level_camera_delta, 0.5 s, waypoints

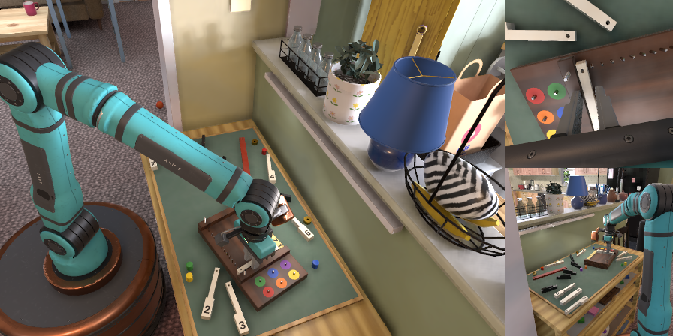R 41 801 502, -1 100 0, -59 0 81, 19. Camera 863, 4 68 73, 100 -5 0

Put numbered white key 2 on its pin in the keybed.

R500480499500500500498
